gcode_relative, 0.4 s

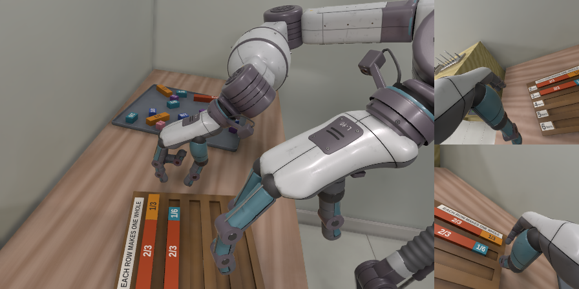R 744 -112 84, 5 -1 -100, 98 -18 5, 19, tips 21 31 153, 22 86 155, 9 55 89. L 650 233 262, 0 -1 -100, -98 -18 0, 119, tips 22 14 152, 30 -130 154, 6 -130 154. Base. Camera 799 489 543, -19 -84 -51, -98 15 13

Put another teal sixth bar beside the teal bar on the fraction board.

T1 G91 G1 X-2.2 Y-89.4 Z-0.6 A-0.1 B0.1 C-8.5 S19.3
T1 M100 (middle) 0.0 -0.6 2.5
